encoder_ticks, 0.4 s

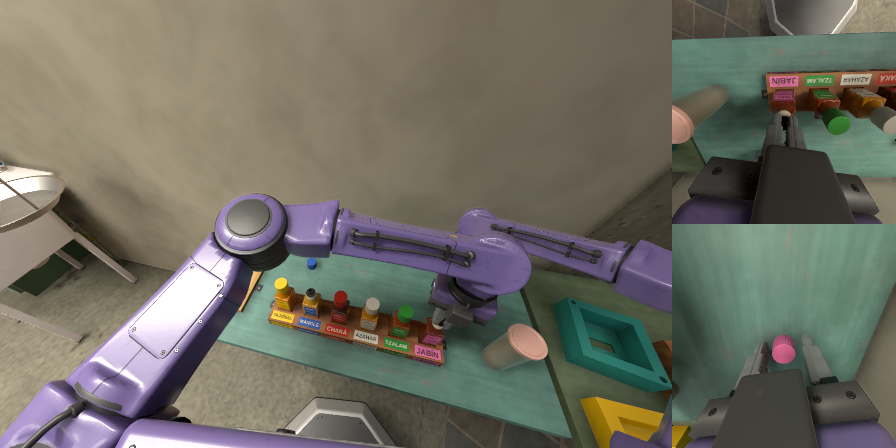R joints 109 51 51 94 -57 -77 -35, 529 -299 764, 0 0 -100, 100 6 0, 50. L joints 104 -16 86 80 -44 -102 -74, 331 -198 887, 0 0 -100, 35 94 0, 10. Torso joints 643. Base. Head 5 46. Camera 131 7 1360, 69 6 -72, 9 -100 0
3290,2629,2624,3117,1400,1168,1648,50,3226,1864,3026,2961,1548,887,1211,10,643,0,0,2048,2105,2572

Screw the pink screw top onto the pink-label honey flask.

3288,2627,2624,3116,1401,1169,1648,16,3227,1865,3027,2960,1549,886,1210,50,643,0,0,2048,2106,2572
